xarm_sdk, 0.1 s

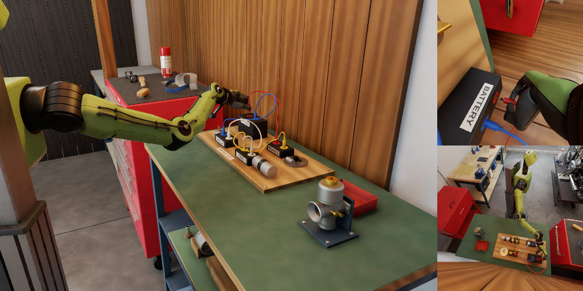R 587 -729 124, -1 -91 -41, 100 -1 0, 1, tips 18 36 105, 18 58 107, 6 45 62, -11 43 55. Base. Camera -770 -502 518, 92 -5 -38, -7 -100 -3
arm.set_servo_cartesian([586.8, -728.8, 124.5, -179.8, 65.7, 89.5])
arm.set_gripper_position(6)
arm.move_thumb(17.7, 36.3, 105.2)
arm.move_index(18.3, 58.5, 107.4)
arm.move_middle(6.3, 45.4, 62.5)
arm.move_ring(-10.5, 43.3, 55.4)
base.move(0.0, 0.0, 0.0)

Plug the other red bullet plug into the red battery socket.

arm.set_servo_cartesian([586.4, -728.3, 120.2, -182.3, 65.7, 87.4])
arm.set_gripper_position(3)
arm.move_thumb(18.7, 41.1, 102.8)
arm.move_index(18.9, 53.7, 104.7)
arm.move_middle(6.3, 45.4, 62.4)
arm.move_ring(-10.5, 43.4, 55.3)
